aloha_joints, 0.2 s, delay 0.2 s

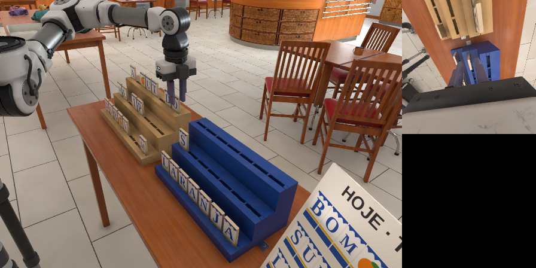R joints -57 107 81 118 71 90 28, 656 -34 240, 1 0 -100, 100 0 1, 26. Torso joints 661. Base. Camera 269 -709 592, 49 69 -52, 82 -57 2
[-0.994, 1.860, 1.408, 2.051, 1.244, 1.571, 0.490, 0.24, 0.661, 0.000, 0.000, 0.000]

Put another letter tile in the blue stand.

[-1.185, 1.826, 1.385, 1.981, 1.263, 1.631, 0.742, 0.24, 0.661, 0.000, 0.000, 0.000]
